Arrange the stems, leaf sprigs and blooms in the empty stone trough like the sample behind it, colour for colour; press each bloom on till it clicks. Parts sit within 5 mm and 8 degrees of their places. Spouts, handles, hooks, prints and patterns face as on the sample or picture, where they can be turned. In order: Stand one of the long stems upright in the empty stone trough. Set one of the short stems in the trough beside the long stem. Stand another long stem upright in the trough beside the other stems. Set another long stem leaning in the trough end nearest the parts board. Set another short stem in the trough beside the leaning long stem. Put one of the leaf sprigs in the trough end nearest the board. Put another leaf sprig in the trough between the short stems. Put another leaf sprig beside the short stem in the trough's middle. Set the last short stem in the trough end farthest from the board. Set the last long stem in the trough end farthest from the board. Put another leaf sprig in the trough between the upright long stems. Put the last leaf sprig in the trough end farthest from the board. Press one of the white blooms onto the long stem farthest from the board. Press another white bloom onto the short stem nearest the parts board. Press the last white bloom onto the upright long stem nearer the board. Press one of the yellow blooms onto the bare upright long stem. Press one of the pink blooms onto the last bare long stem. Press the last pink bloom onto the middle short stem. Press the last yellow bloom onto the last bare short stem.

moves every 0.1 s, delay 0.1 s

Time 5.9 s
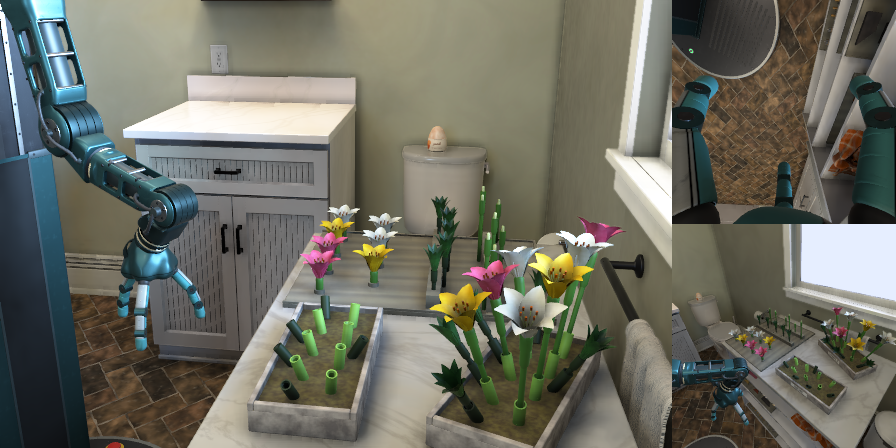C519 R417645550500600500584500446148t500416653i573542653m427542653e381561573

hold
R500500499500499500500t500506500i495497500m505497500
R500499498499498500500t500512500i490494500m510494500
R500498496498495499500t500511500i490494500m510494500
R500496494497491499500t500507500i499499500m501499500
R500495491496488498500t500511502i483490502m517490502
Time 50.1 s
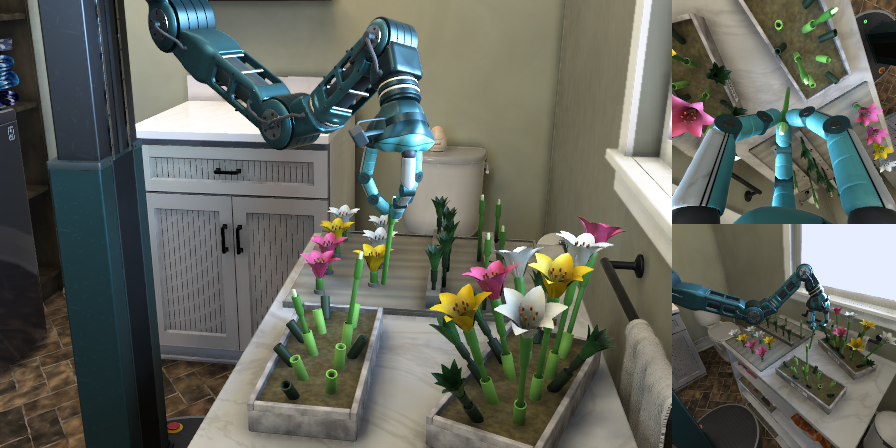C519 R519579504493600504475495597007t500488651i510506651m490506651e479553560

R478507458502507501500
R480507463502507500500
R483508471501506500500
R487508479500504500500
R492507488500503500500
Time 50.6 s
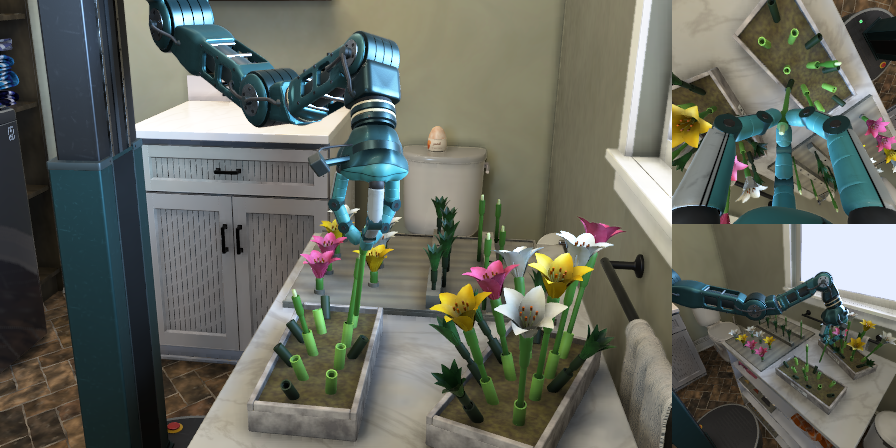C519 R509583486493599508487491599007t500488651i510506651m490506651e473542550

R496506494
R499504498
hold
hold
hold
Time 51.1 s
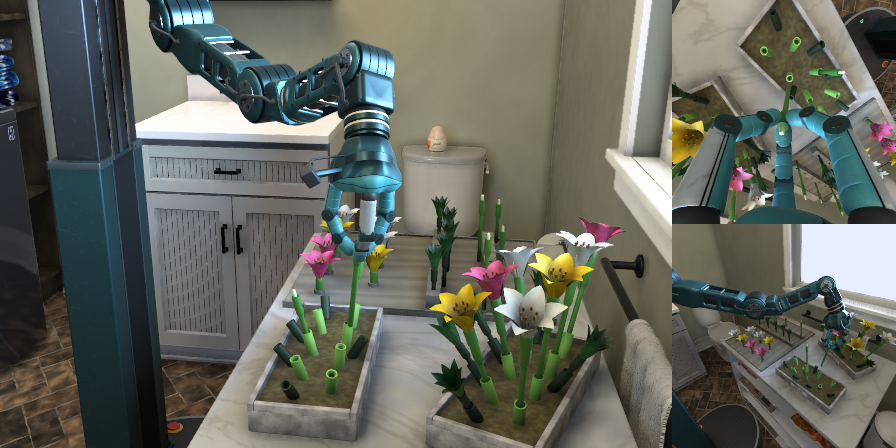C519 R507585484493599508488491599007t500488651i510506651m490506651e472542549

R497503501499500500500
R495507501498500500500
R492513501498500500500
R492517501498500500500
R494518502
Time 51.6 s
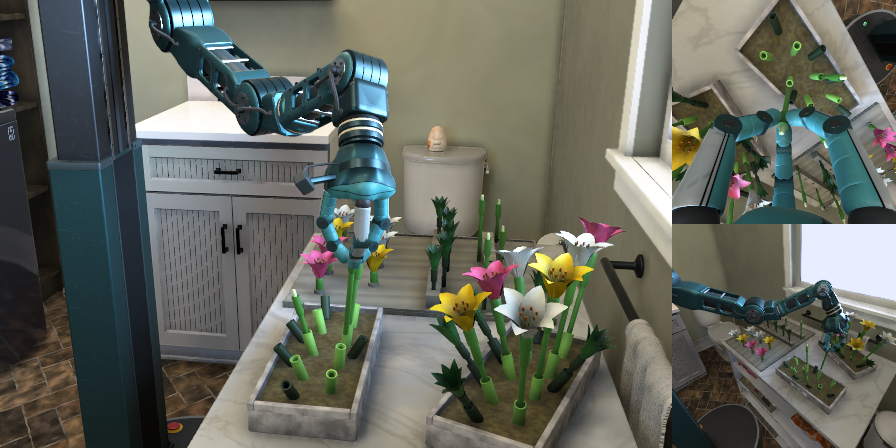C519 R505590484493600505488494599007t500488651i510506651m490506651e470549551

R497515502
R498512502
R499511502
R499512502
R499512502
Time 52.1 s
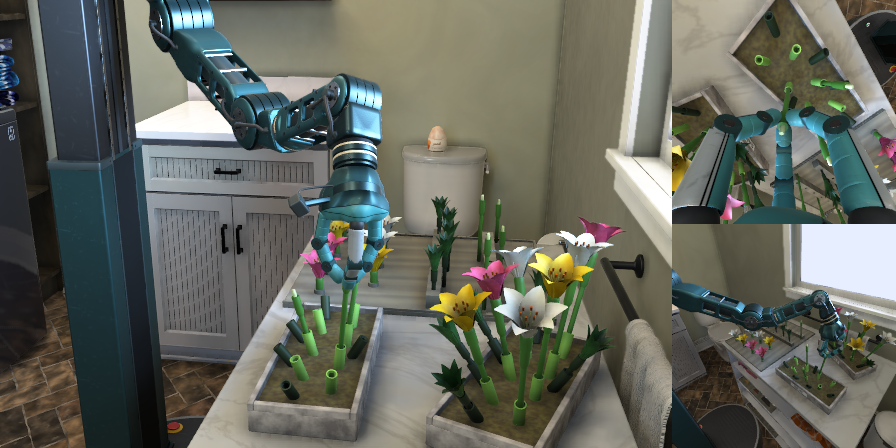C519 R504597485493600505488494599007t500488651i510506651m490506651e469554553

R499511501
R500509501
hold
hold
R500500500
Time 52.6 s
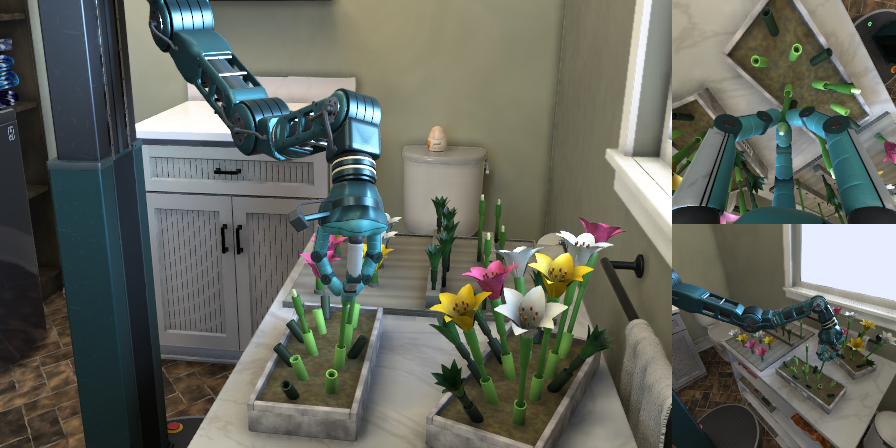C519 R503601486493600505488494599007t500488651i510506651m490506651e469556553

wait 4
R500501501
hold
hold
hold
R500500500t500508496i490494494m510494494
R500499499t500503499i496498498m504498498
Rt500499500i501500500m499500500
Rt500499500
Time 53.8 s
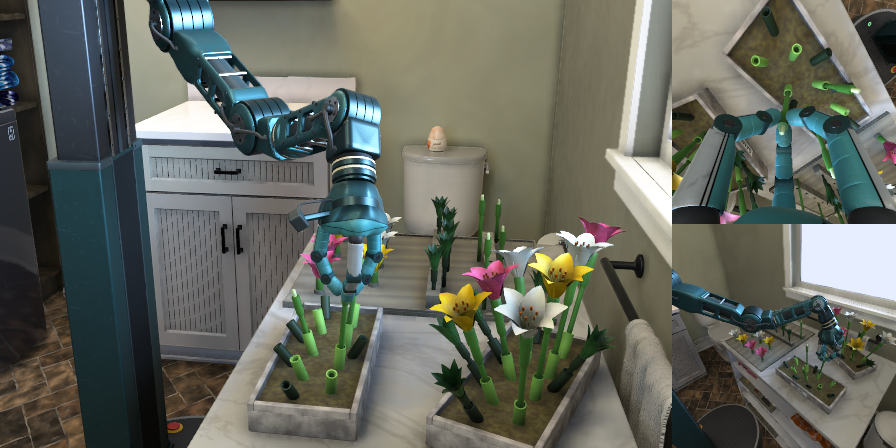C519 R503601486493600505488494599009t500487652i511506651m489506651e469556553

Rt500498500i501501500m499501500
Rt500498500i502501500m498501500
Rt500494500i506503500m494503500
Rt500492500i508505500m492505500
Rt500493500i507504501m493504501
hold
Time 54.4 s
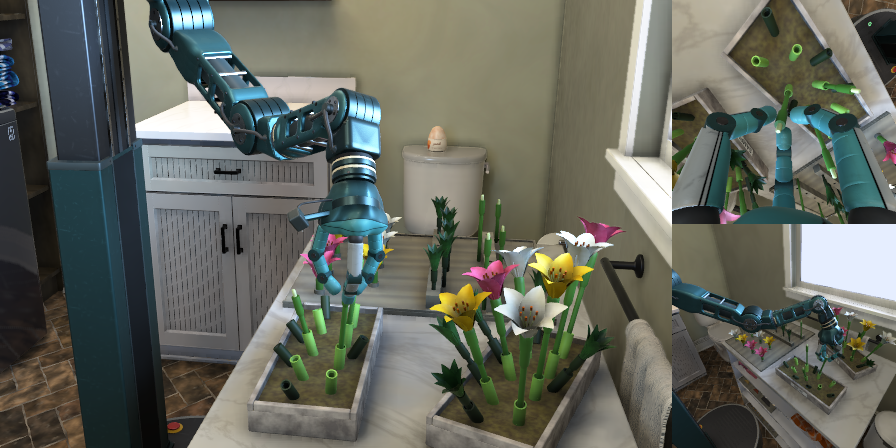C519 R503601486493600505488494599025t500478652i518510651m482510651e469556553

R500498500i502501501m498501501
R500496500
R501494499
R501494498
R501493498
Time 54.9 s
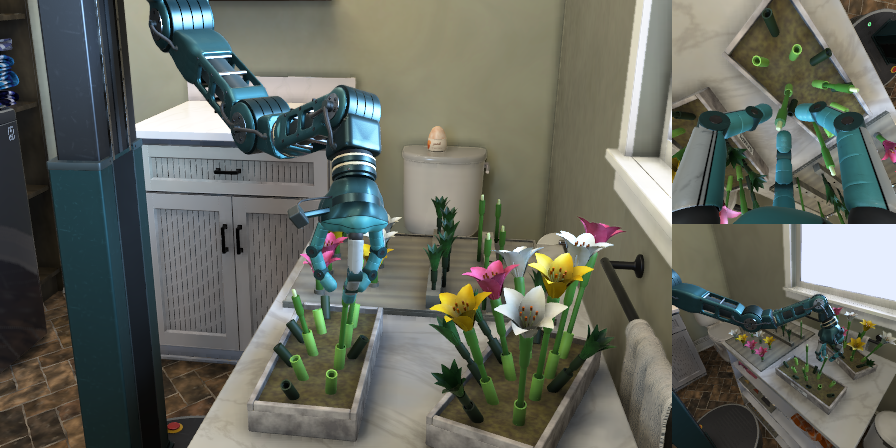C519 R504599485493600505488494599031t500476652i520512653m480512653e469554553

R501492498
R501492498
R501493499
R501493498
R502492498
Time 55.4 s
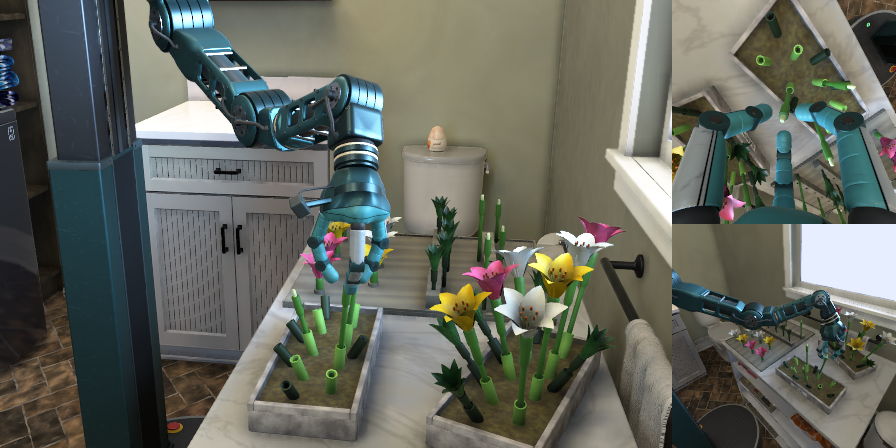C519 R504595484493600505488494599031t500476652i520512653m480512653e470551552

R502491498
R502490498t500501501i499499500m501499500
R503485497t500502500i496498499m504498499
R505481499500499500500t500501500i499500500m501500500
R509483508500497499500
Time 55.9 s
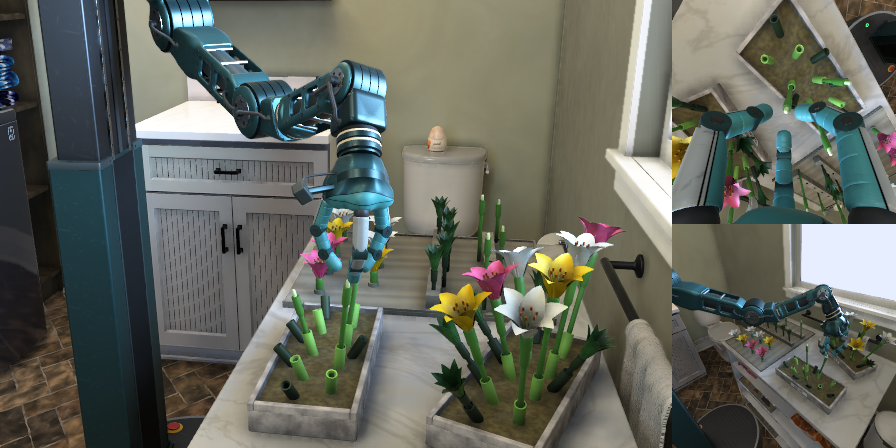C519 R506589483493600505488494599027t500477652i518511652m482511652e471546550

R514486519500496499500
R520492532500494500500
R525495541500492500500
R526499547500491499500
R526501548500491499500
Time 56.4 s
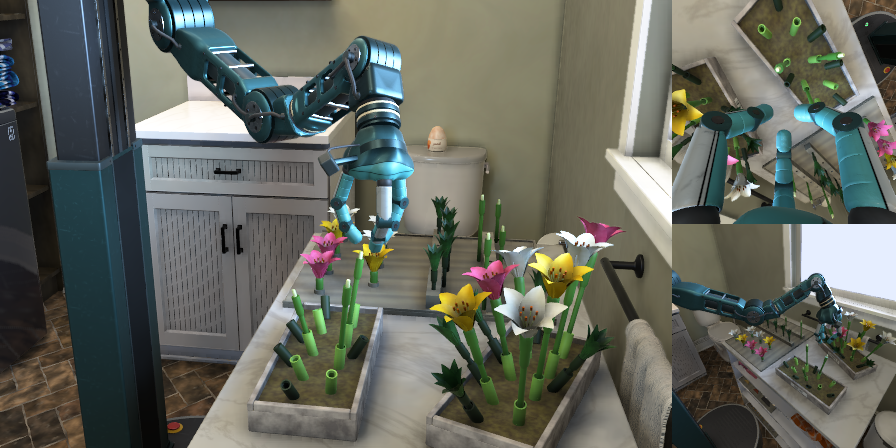C519 R515583498494600504477495597028t500477652i519511652m481511652e476555559

R525503548500491499500
R525504548501491500500
R525505547501491500500
R525504547500491499500
R525504548500491499500
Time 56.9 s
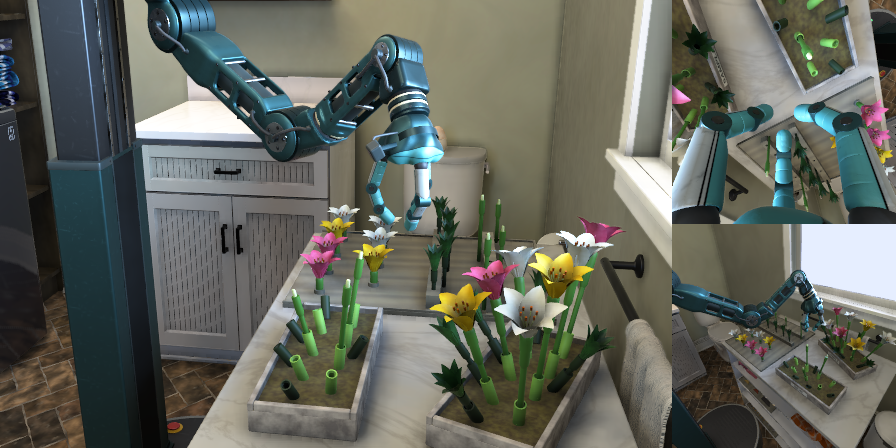C519 R529585523495600502461496592028t500477652i519511652m481511652e482565574

R525504548501491499500
R525505548501491499500
R526504548500491499500
R526504547500491499500
R526503547500491499500
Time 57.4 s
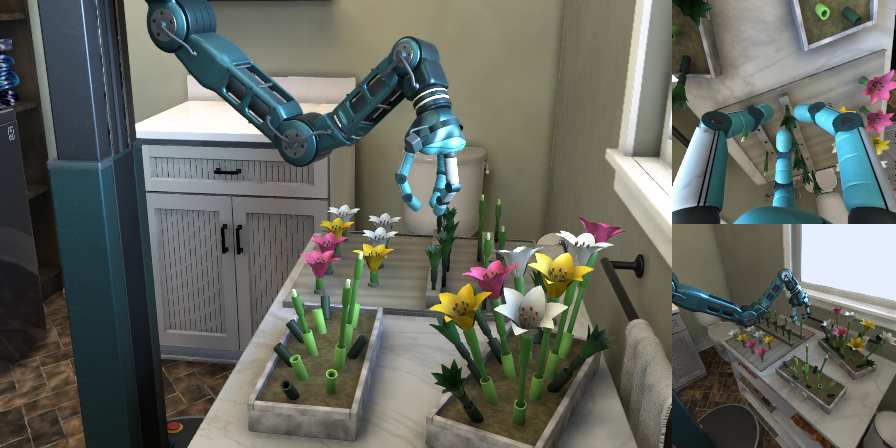C519 R542588549496600501446497584028t500477652i519511652m481511652e488568588

R525502548500491499500
R525502548500491499500
R526503547500491499500
R526503547500491499500
R526503548501491499500
